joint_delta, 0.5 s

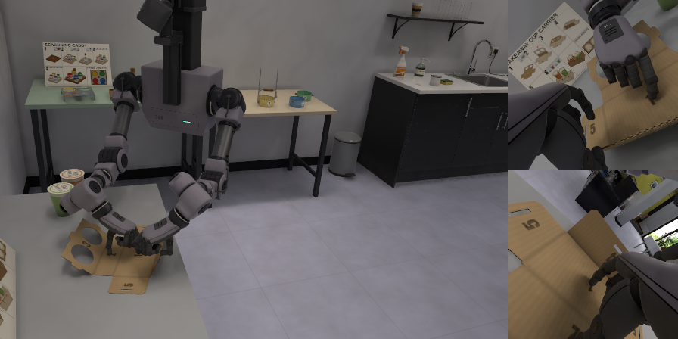R joints 46 -13 48 -149 89 77, 596 64 17, 21 10 -97, -31 95 3, 51, tips 15 1 125, 24 90 126, 5 44 74, -11 40 66, -27 38 59. L joints 41 3 80 37 -93 -51, 649 191 67, 11 -6 -99, -50 86 -10, 24, tips 16 -20 107, 23 -74 109, 5 -43 74, -11 -40 66, -27 -38 59. Torso joints 363. Base. Camera 1596 684 855, -89 -20 -42, -25 96 9

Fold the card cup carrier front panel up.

R489503490501488489482t501510500i500491501m500500495r500500495l500500495 L512452473456518502496t500497502i500500500m500500500r500500499l500500500 T498 B500500500
